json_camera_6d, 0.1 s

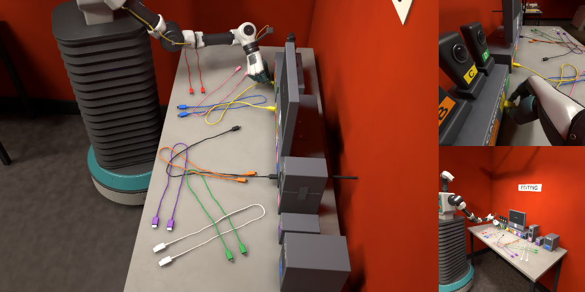R 211 -269 1684, 58 62 53, -22 75 -63, 1, tips 13 35 123, 16 58 126, 7 45 63, -10 43 56, -22 42 51. Base. Camera 1089, 0 -68 -73
{"arm": {"position": [0.211, -0.269, 1.684], "rotation": [0.786, -0.246, -0.567, -0.217, 0.748, -0.627], "gripper": 0.001, "thumb": [0.013, 0.035, 0.123], "index": [0.016, 0.058, 0.126], "middle": [0.007, 0.045, 0.063], "ring": [-0.010, 0.043, 0.056], "little": [-0.022, 0.042, 0.051]}, "base": [0.000, 0.000, 0.000]}

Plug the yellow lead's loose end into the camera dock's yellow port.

{"arm": {"position": [0.220, -0.270, 1.684], "rotation": [0.774, -0.240, -0.586, -0.230, 0.757, -0.612], "gripper": 0.000, "thumb": [0.019, 0.067, 0.109], "index": [0.023, 0.024, 0.107], "middle": [0.007, 0.045, 0.063], "ring": [-0.010, 0.042, 0.057], "little": [-0.022, 0.042, 0.051]}, "base": [0.000, 0.000, 0.000]}
